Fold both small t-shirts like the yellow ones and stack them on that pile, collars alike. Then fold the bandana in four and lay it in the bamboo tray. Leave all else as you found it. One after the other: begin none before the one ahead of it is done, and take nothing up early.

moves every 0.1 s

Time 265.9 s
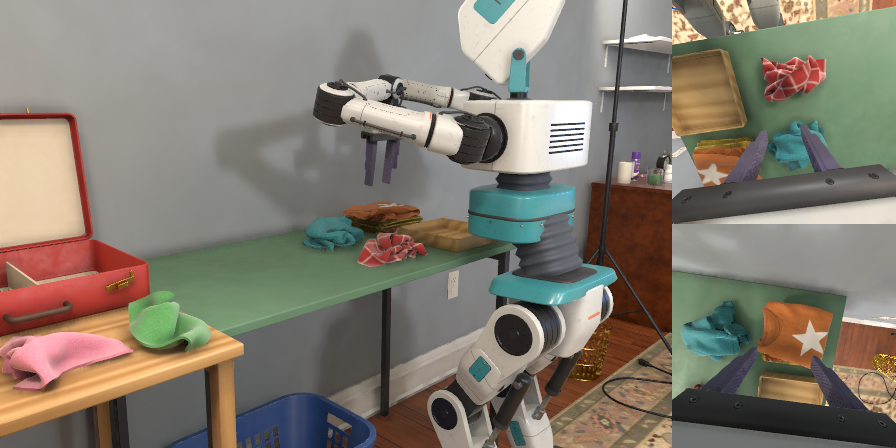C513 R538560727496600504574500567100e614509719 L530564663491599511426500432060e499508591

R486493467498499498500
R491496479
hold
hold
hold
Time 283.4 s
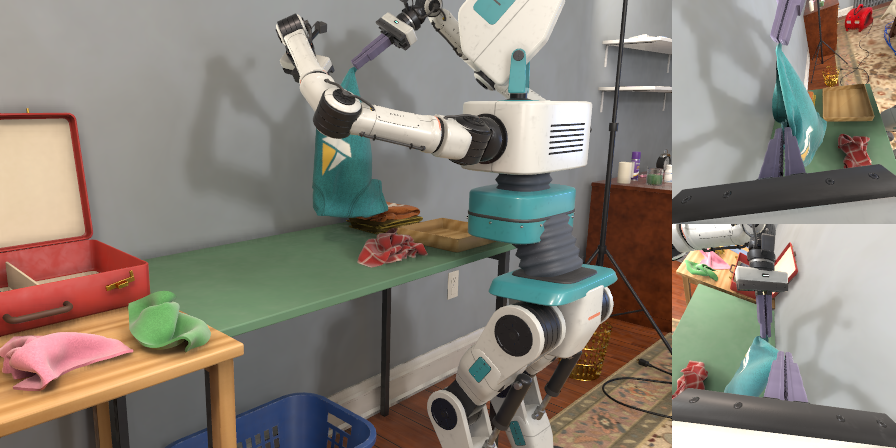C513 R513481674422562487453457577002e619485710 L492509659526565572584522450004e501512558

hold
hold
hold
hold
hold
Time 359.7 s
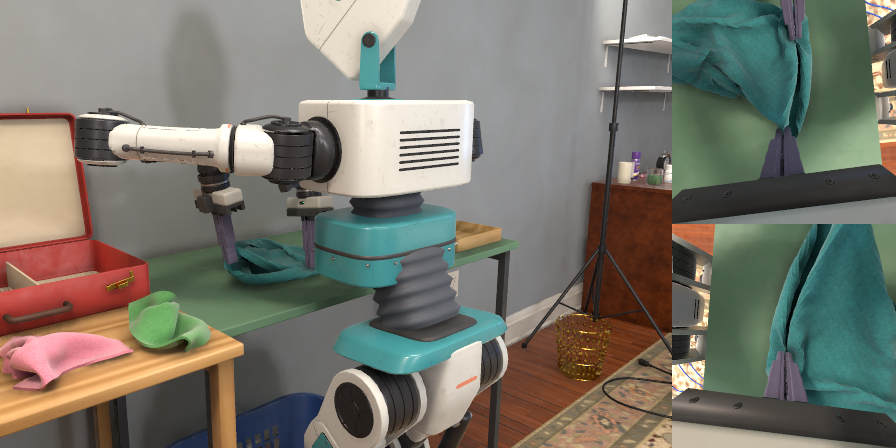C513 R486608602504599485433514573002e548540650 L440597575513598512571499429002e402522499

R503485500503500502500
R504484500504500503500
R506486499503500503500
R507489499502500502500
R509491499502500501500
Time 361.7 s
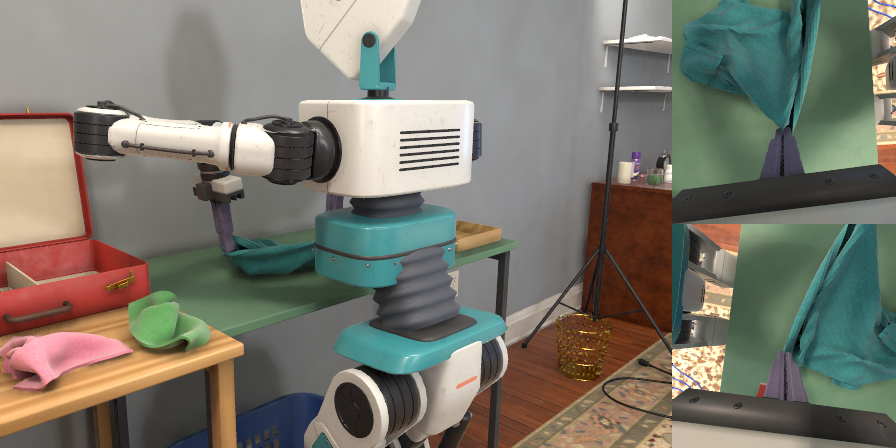C513 R497589604492600498429496571002e560530654 L438589576509599515573504432002e402519498

R489478512503496503500 L496477501502496503500e501487494
R489477511503495503500 L496478500502496502500
R488477511503495503500 L495478500502496502500
R488477512503496504500 L495477500502495502500
R488477511503495504500 L496477500502495503500
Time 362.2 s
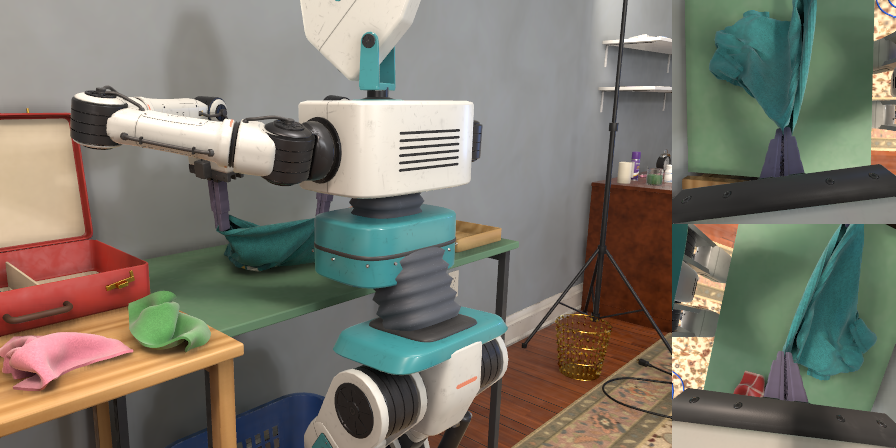C513 R492577610486599502425488565002e560524654 L436577576504598519578509438002e403513495

R488477511503494504500 L497477499502495503500
R487477511503494504500e500487499 L497477498502495502500
R487477511503495504500 L497477498502495502500
R487477510503494505500 L497476498502495502500
R486477509504494505500 L497476498502494501500
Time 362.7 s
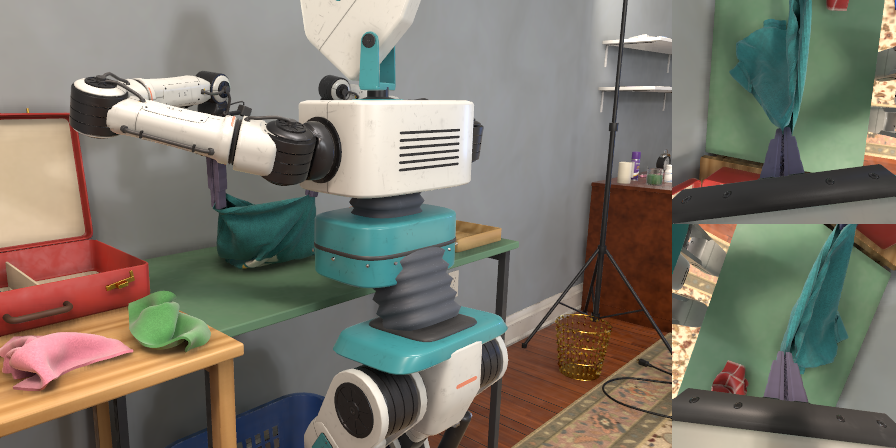C513 R484563616477597505419478554002e560518653 L434563575497597524583516447002e404508493

R486476510504494505500 L497476497503494501500
R486476509504493504500 L498477497503494502500e504488494
R486479507504494504500 L498480496502494502500
R486482505504494504500 L498482496501495501500
R486483505504494505500 L497484496501495500500
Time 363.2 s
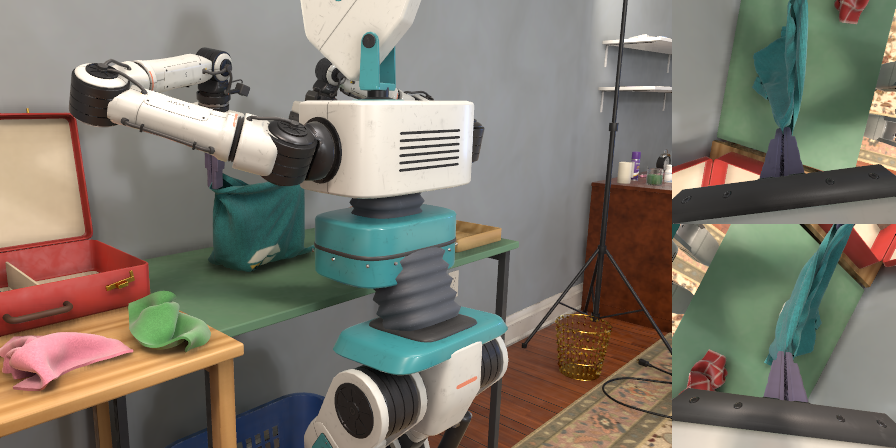C513 R476552620469595509415468542002e557514652 L433552573492596527588520457002e406504490

R487483505503494505500 L497483496502495500500
R487484505503494504500 L498483496502495501500
R487484504504494504500 L498483496502495501500
R486483503504494504500 L497484495501495501500
R485483503504494505500 L497484494501494500500
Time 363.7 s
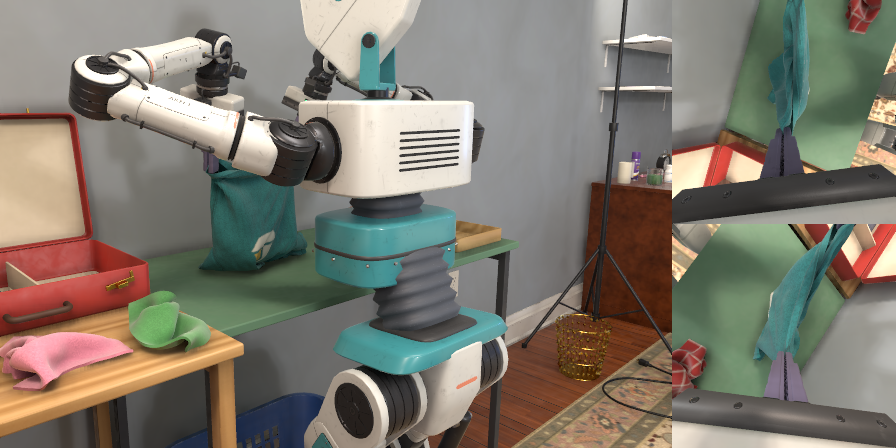C513 R470543622461592511414460531002e555511651 L432544571488595529591522465002e407501487

R485484503504494505500 L498483494502494500500
R485484502505493504500 L498483494502494500500
R485483502505493504500 L498483494502494500500
R485483502504494505500 L498484494502494500500
R485484501504494505500 L499484494502494501500
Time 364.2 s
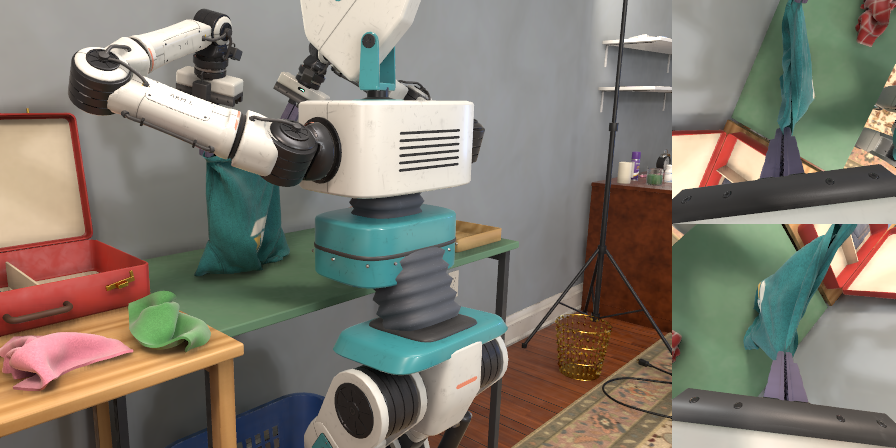C513 R462534624452587513415451517002e552508650 L431534568485594531595523477002e408498485

R485485499504494504500 L499485494502494501500
R485485499505494504500 L499485494502494500500e504493494
R485484500505494504500 L499485493501494499500e505492494
R486484500504494504500 L500484493501494500500
R487486499504495504500 L500486494502495500500
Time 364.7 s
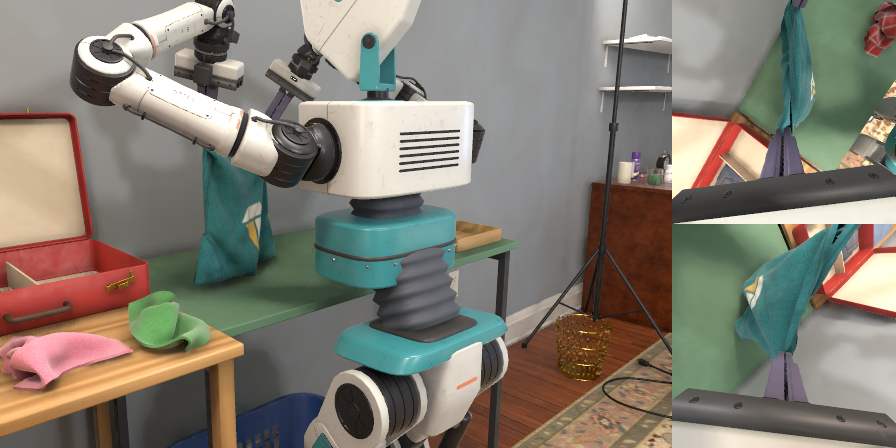C513 R453525624444582513418443502002e548505648 L430525564481593533597524490002e411495482

R492491499503497503500 L500491497501497500500
hold
L500500500
R500500501
hold
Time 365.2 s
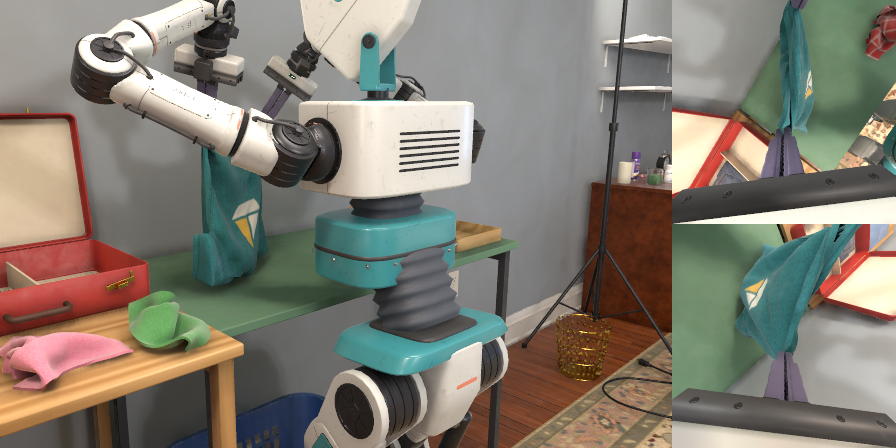C513 R451523623442580514419442499002e547504647 L430524563481592533597523491002e411494482

hold
hold
hold
hold
R494494498502497501500 L501493497501497500500
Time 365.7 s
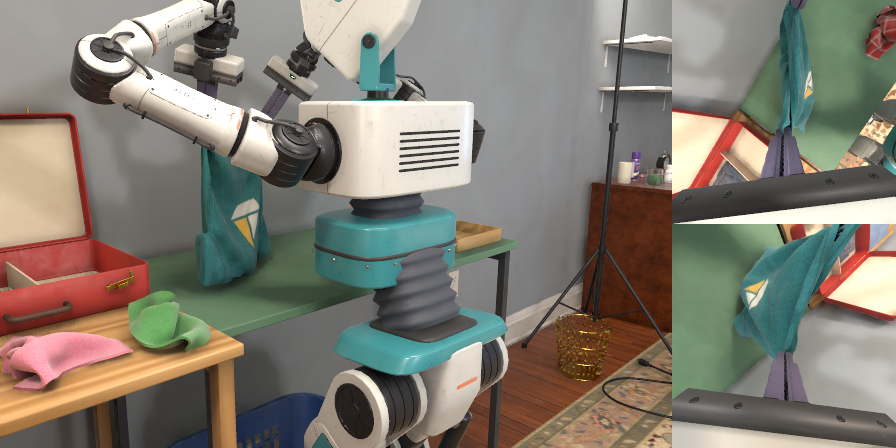C513 R451523623442580514419442499002e547504647 L430523563480592533597523492002e411494482

R487487497503495503500 L501487494502494499500
R485484496504494504500 L501484492503493499500
R485484496505494504500 L500485492502492499500
R485484497505495504500 L500485493502492500500
R485485497504495504500 L501485493502493500500
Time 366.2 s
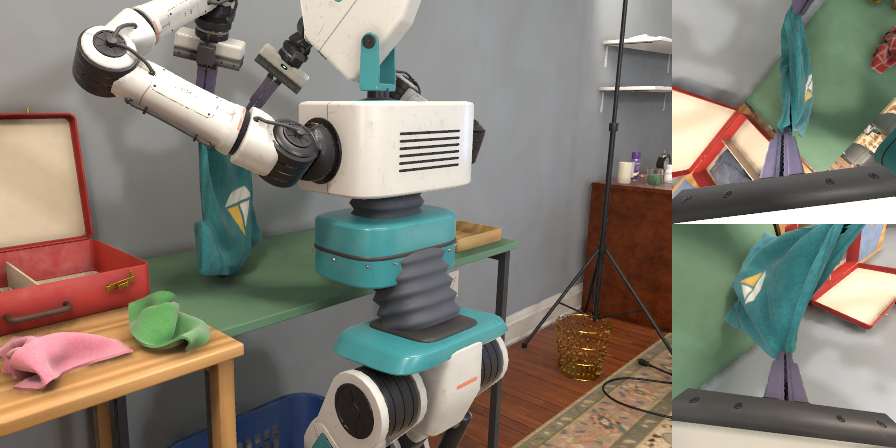C513 R443515621436575514423437486002e543502645 L431515559477591534597522506002e413491480

R484485495504495504500 L501484492502493499500
R484485494505495504500 L501485492502492499500
R484485494505495504500 L500485493502492499500
R484485494505494504500 L500485493502492500500
R483484495504495504500 L501485493502492500500
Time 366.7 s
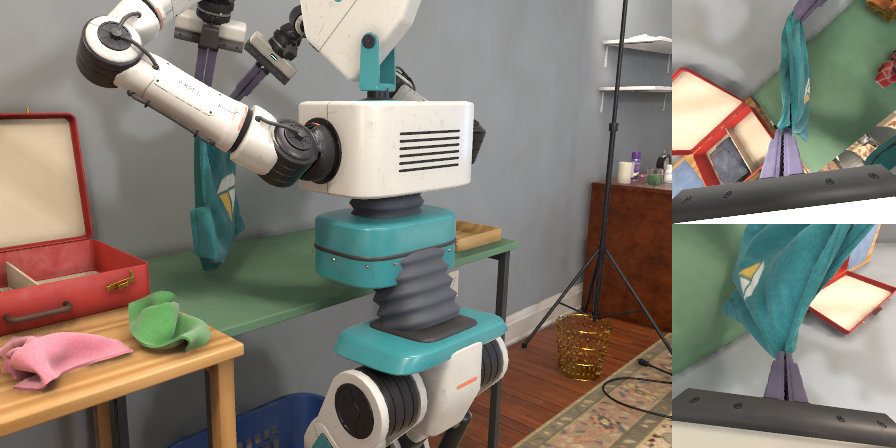C513 R434507618430570513430434472002e538499641 L431507555473590534596520521002e415488479

R483485494504495504500 L501485493502492499500
R484487493505495504500 L500486493502492499500
R484488493505495504500 L500488494502493499500
R484488493505495504500 L501489494503493499500
R484488493504495504500 L501489494503493499500e505494495
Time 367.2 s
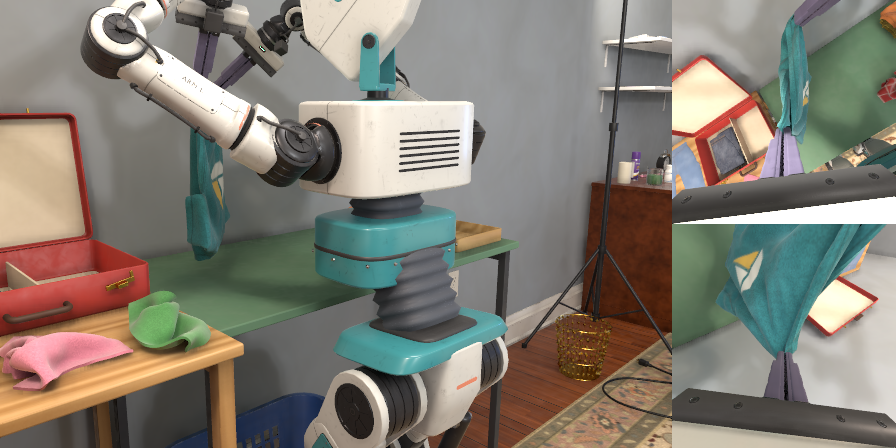C513 R425500615424564512437433461002e533496637 L431500551470589534592517535002e417485479

R485488493504496504500 L500488494502493499500e506492495
R484488492505496504500 L500488495502493499500e507492496
R482490490506495503500 L501490494503492498500e507494495
R480491489506494503500 L501491493503492498500e506495493
R479491488506494504500 L500491493504492498500e507495492
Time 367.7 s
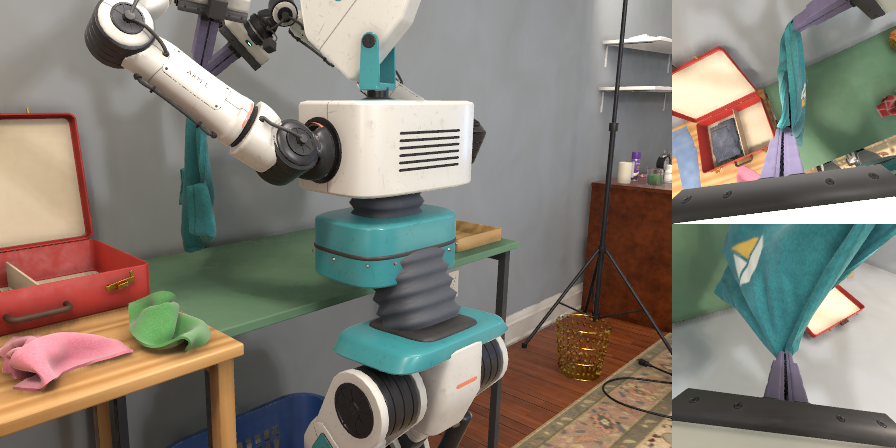C513 R416494610420559511445434450002e527494632 L432494548468589534587513548002e421481476

R479491488506494505500 L501491494504492498500e507495492
R480492488507494504500 L501492495503493498500e506495494
R481492487507495503500 L501493495503493498500e506496495
R481492487506495504500 L500493495503493498500e505497495
R482493487506495504500 L500493495503494498500e505497495
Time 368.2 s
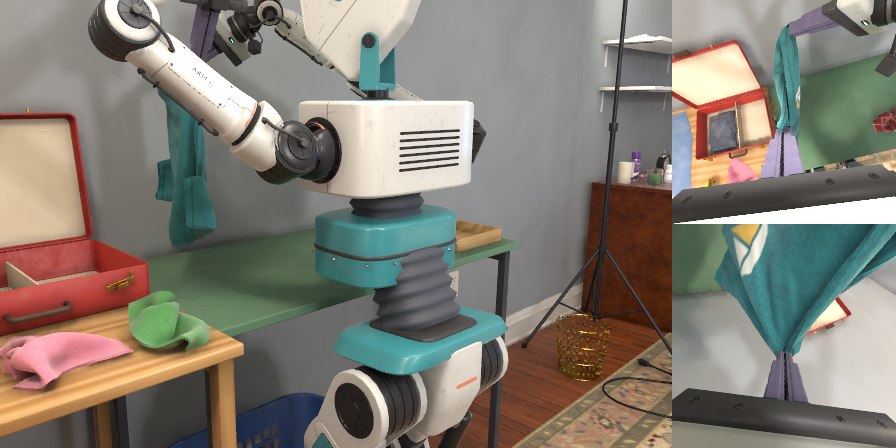C513 R404489603415551508456438435002e521493626 L432490545467588535579505561002e424479472

R482494488506495503500 L500494497503494498500e505497495
R482495487506495503500 L500495497503494498500e504498496
R482495486506495503500 L500495496503495499500e504498496
R483495487506496503500 L500495497502495499500e504498496
R484496487506496503500 L500497497502495498500
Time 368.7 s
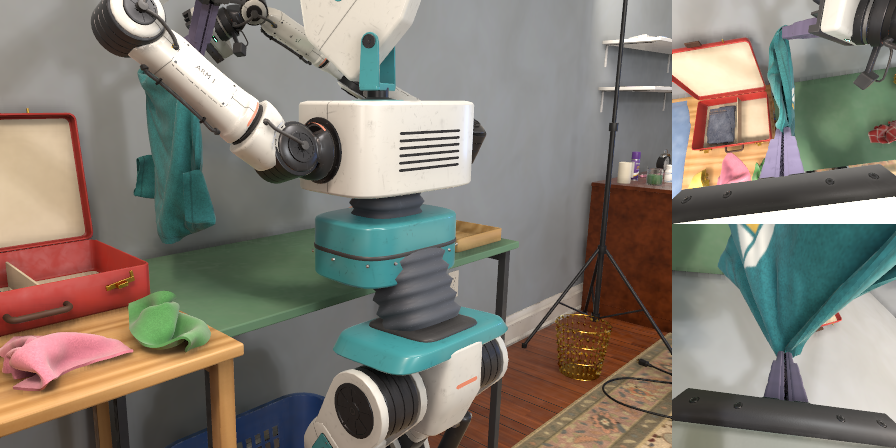C513 R395487596412547506464443426002e515492618 L432487544466587536573500568002e426477470

R484498487506496503500 L500498498502495498500
R484498486506495503500 L499498498502495498500
R485498487505496502500 L499498498502496499500
R491498493503498501500 L500499499501498499500
hold
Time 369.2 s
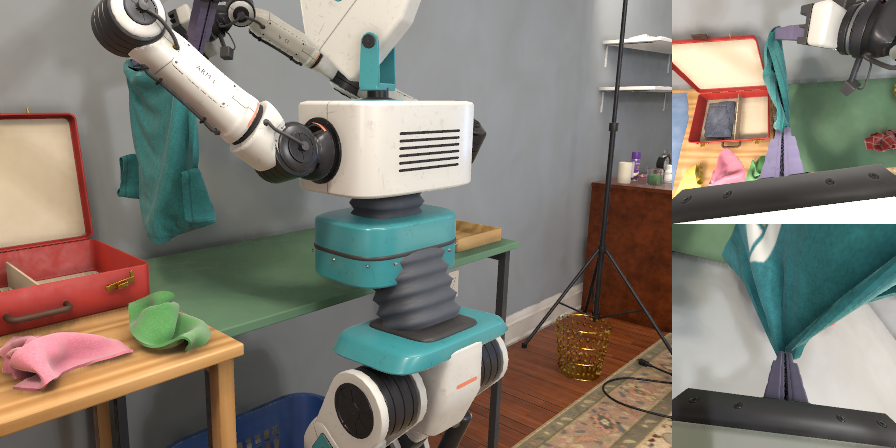C513 R388486590410544504471449419002e510492611 L431486543466587537568496573002e427477469

hold
hold
hold
hold
hold
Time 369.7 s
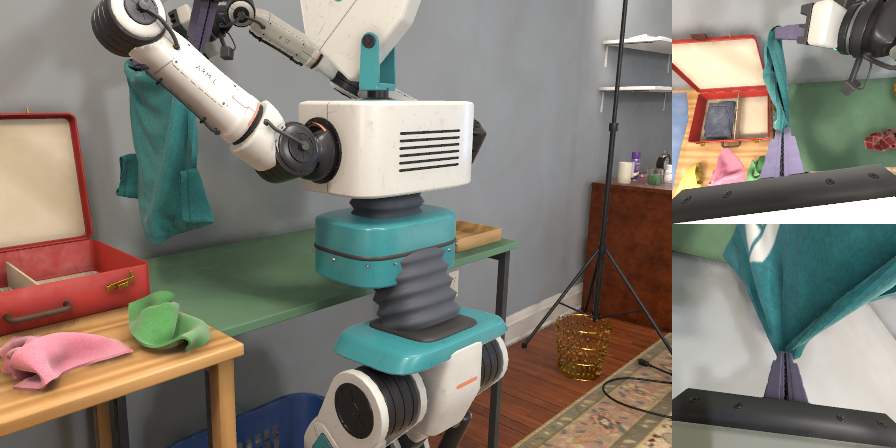C513 R388486590410543504472449419002e510492612 L432486543466587536568496573002e427477469

hold
hold
hold
hold
hold
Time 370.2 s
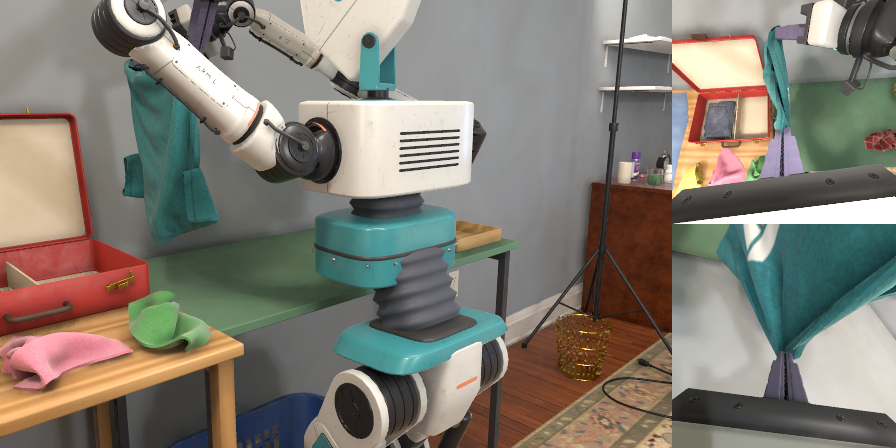C513 R388486590410543504472449419002e510492612 L432486543466587536568496573002e427477469

hold
hold
hold
hold
hold
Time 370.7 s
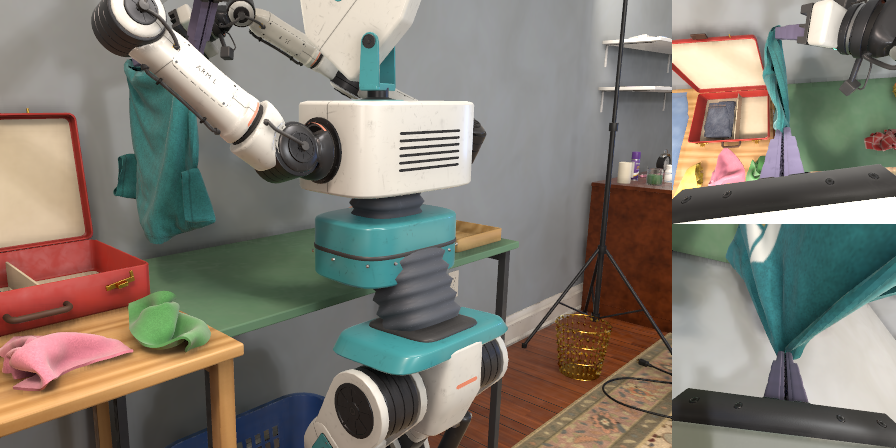C513 R388486590410543504472449419002e510492612 L432486543466587536568496573002e427477469

hold
hold
hold
hold
hold
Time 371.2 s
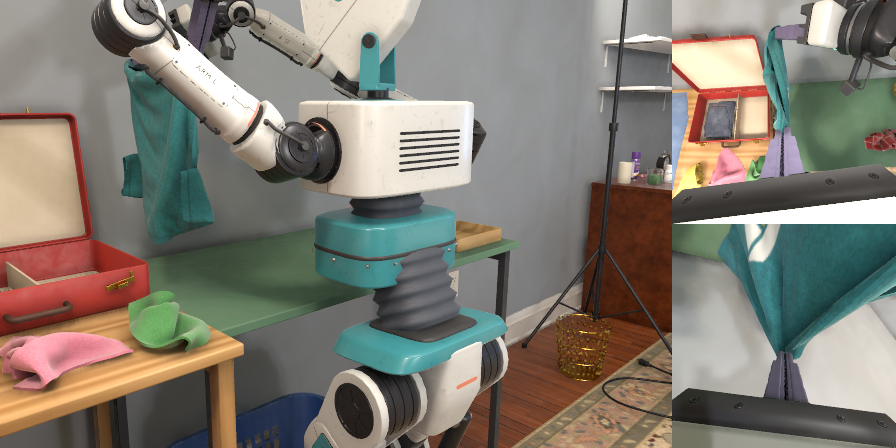C513 R388486590410543504472449419002e510492612 L432486543466587536568496573002e427477469

hold
hold
hold
hold
hold
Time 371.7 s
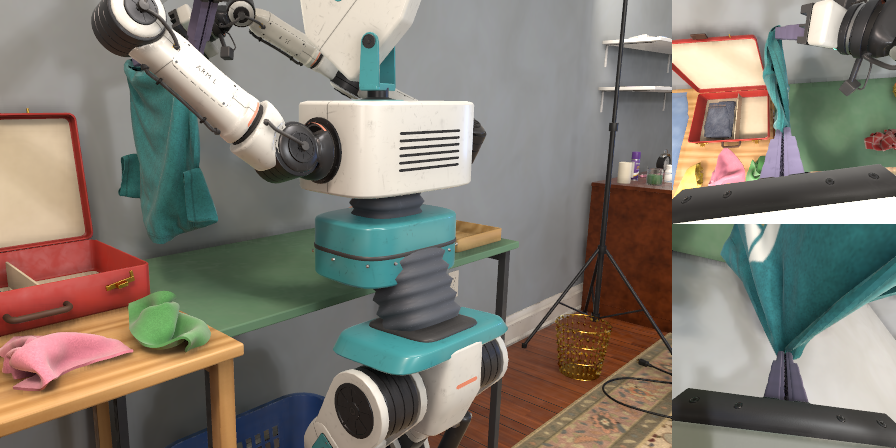C513 R388486590410543504472449419002e510492612 L432486543466587536568496573002e427477469

hold
hold
hold
hold
hold
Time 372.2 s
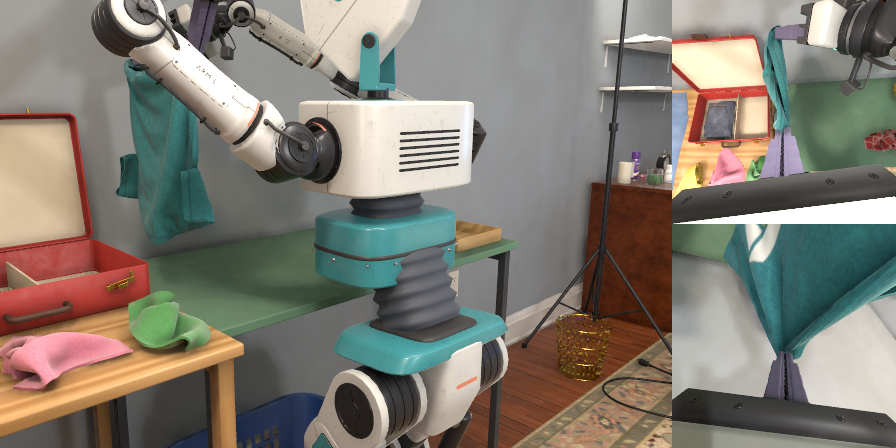C513 R388486590410543504472449419002e510492612 L432486543466587536568496573002e427477469

hold
hold
hold
hold
hold
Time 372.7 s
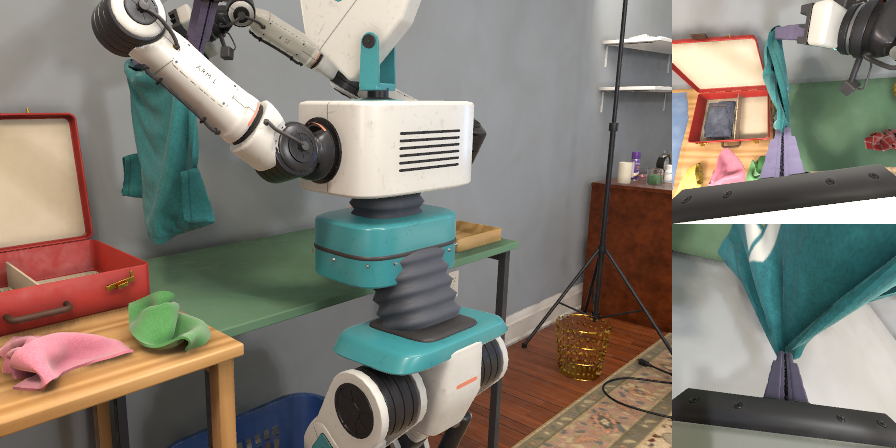C513 R388486590410543504472449419002e510492612 L432486543466587536568496573002e427477469

hold
hold
hold
hold
hold
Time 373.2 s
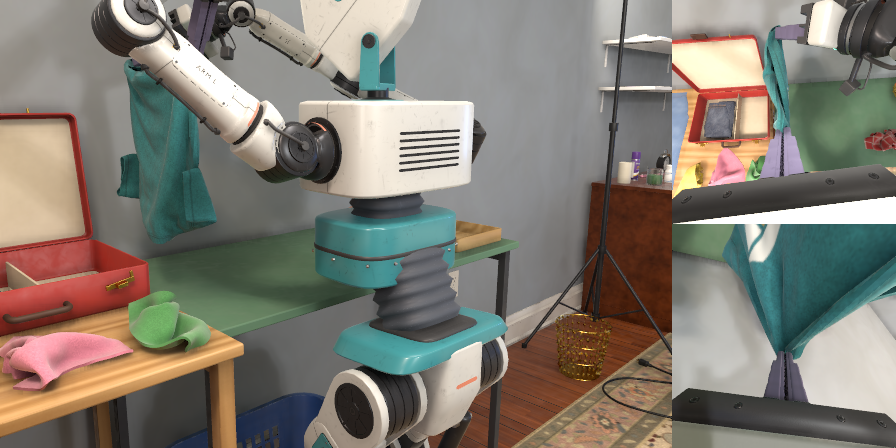C513 R388486590410543504472449419002e510492612 L432486543466587536568496573002e427477469

hold
hold
hold
hold
hold
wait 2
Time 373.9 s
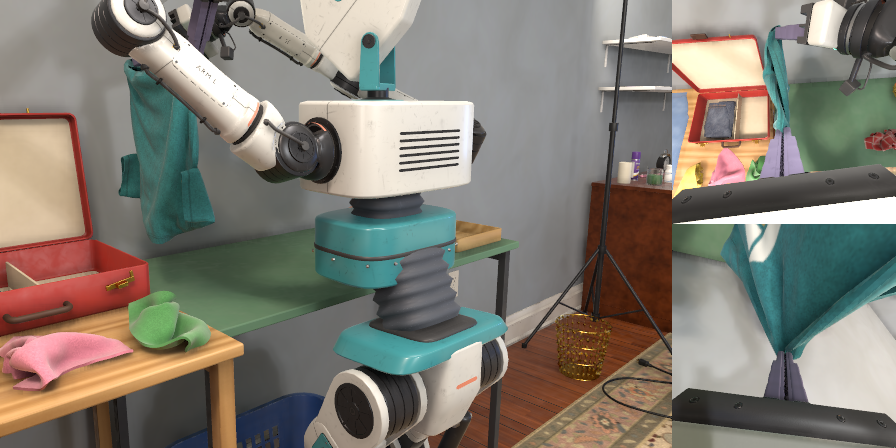C513 R388486590410543504472449419002e510492612 L432486543466587536568496573002e427477469

hold
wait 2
R500502500 L500501500
R500509500 L500508500500500499500
R500516500 L500516500499500498500
R499519500500499499500 L500520499499500497500
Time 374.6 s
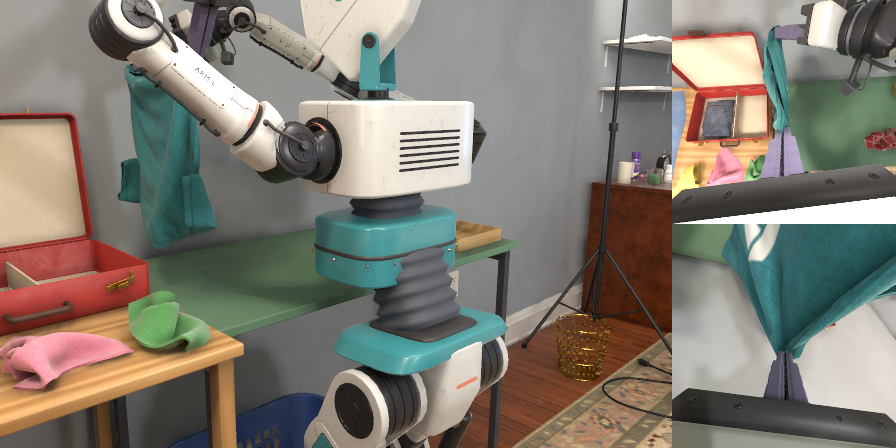C513 R388490590410543504472449419002e510494614 L432490543467587536568495573002e425479469

R500520501499499498500 L500520499499500497500
R500520500499500498500 L500519500499500497500
R500520500500500497500 L500520500499501496500
R500520500500500497500 L500520500499501496500e490513499
R500520501500500496500 L501520500499500496500
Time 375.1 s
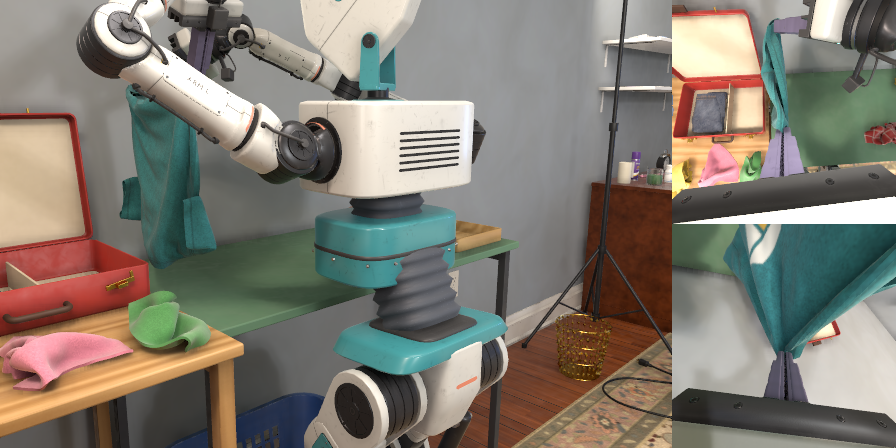C513 R388501590412547503470450419002e510498617 L431501543473590535568492573002e421486467

R502521503500500495500 L503520502499500496500
R506521505499500493500 L506520504499501496500
R509520509500501492500 L509520508500501496500
R512520512500502490500 L512521511500500496500
R514521513500502489500 L514521512499500496500
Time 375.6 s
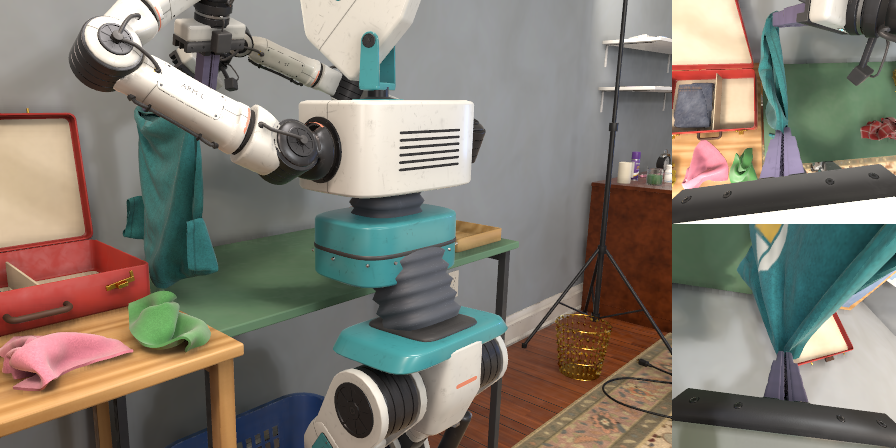C513 R391512594419559504462454420002e510500618 L435512546480592534568488573002e418490467

R514521513500502490500 L515520513499501497500
R513521513500502491500 L514520513499501497500
R513521512500502492500 L513520512499501496500
R514521513500502493500 L514520512499501496500e499498506
R514520513500502493500 L515520513499501496500e500496507
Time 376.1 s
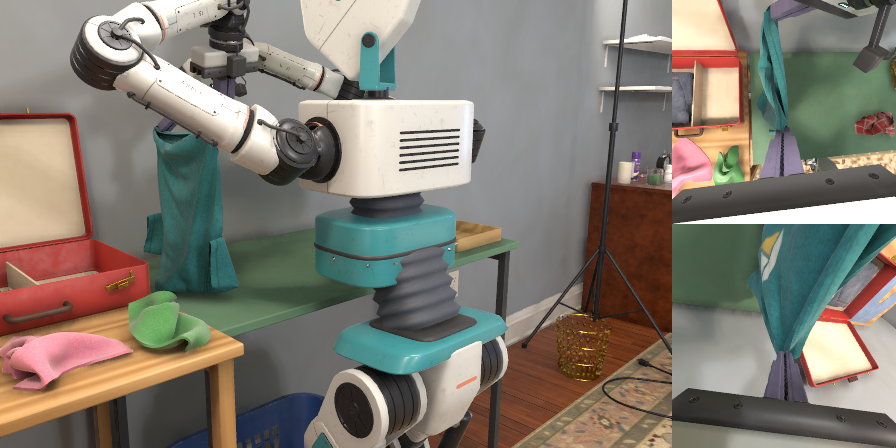C513 R399524601430571507452460422002e512502622 L443524553486594531568486572002e417488472

R515520514500502493500 L515520514499501497500
R515520514500502493500 L515520514499502497500
R515521514500502494500 L515520514499502497500
R515521514500502494500 L515520514499501497500
R515520514499502494500 L515520514499501497500
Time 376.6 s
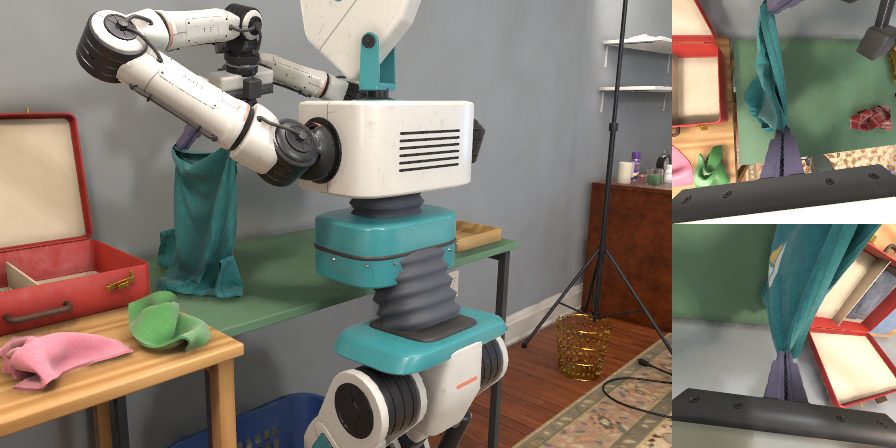C513 R406534607438578509446466423002e515505627 L450534560491595529569485571002e416486479

R516520515499502494500 L516520514499502497500
R516520515500501494500 L516520515499502497500
R516521515500501495500 L516520515499501497500
R516521515500502495500 L516521514498501497500e501494521
R516520515500502495500 L516521514498502497500e502494522
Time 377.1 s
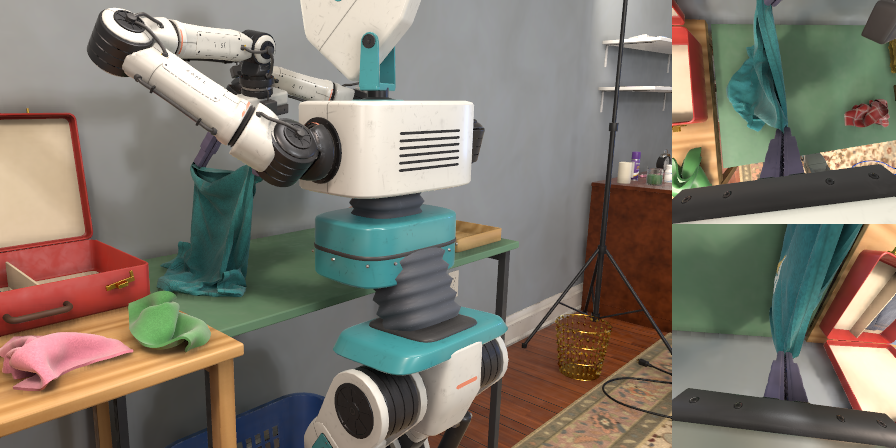C513 R416546616447584510440471425002e520509633 L460546568497596526570483569002e416483491

R515520515500502494500 L515520515
R514520514500501495500 L514518514499501498500
R509512508 L509512508
hold
hold
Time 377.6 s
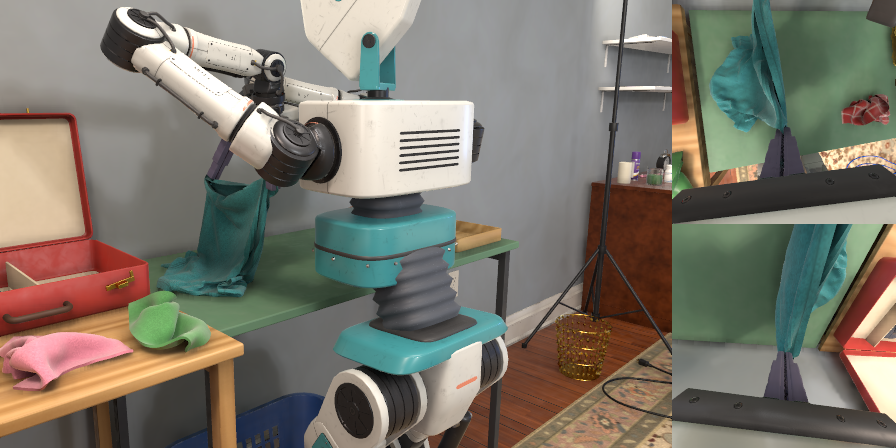C513 R422554622452587511437475426002e523512637 L466554574500597524571483569002e417481501

hold
hold
R500500500500501500500
R500500500
hold
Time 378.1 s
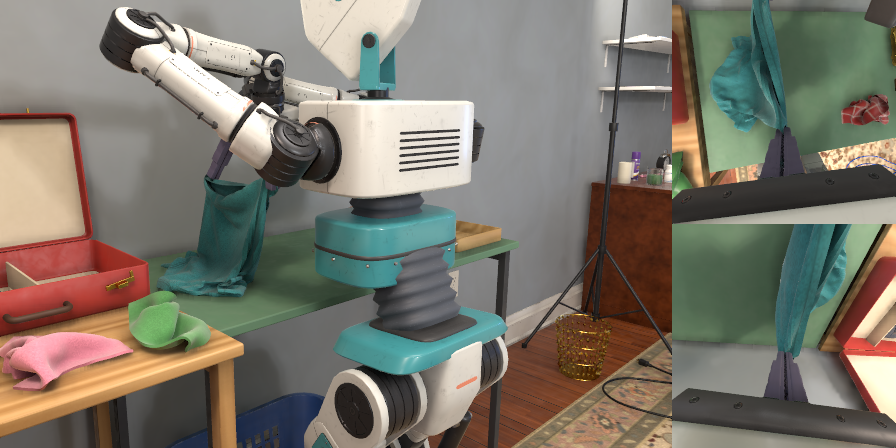C513 R421554622453587511437475427002e523512637 L466554574500597524571483568002e417481500

hold
R506509506500500498500 L507509506499500499500
R512518512500501496500 L513518512499501498500
R513518513500501496500 L513518513499501499500
R510513510500501497500 L509513509499501499500
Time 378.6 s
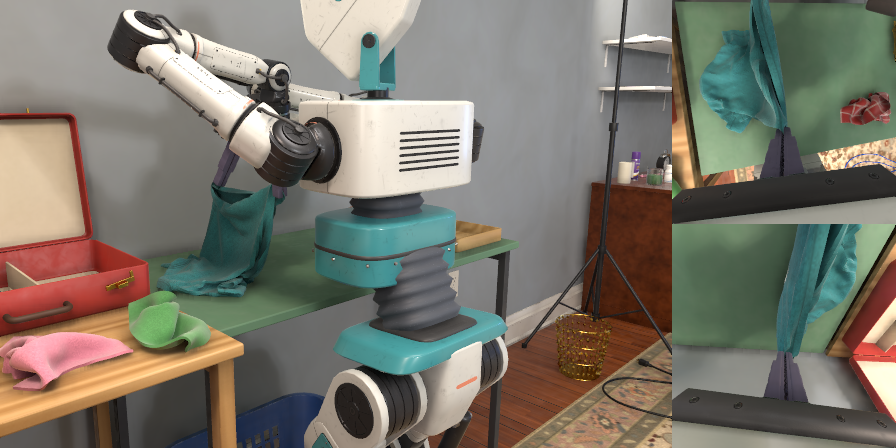C513 R425559626456589512435478427002e525514639 L470559578502597523571483568002e418481508

R508511506500501498500 L508510506
R507511507500501498500 L508511507500500499500
R508511508500501497500 L508511508499500499500
R508511508 L508511507
R508511507500501498500 L508511507499501499500
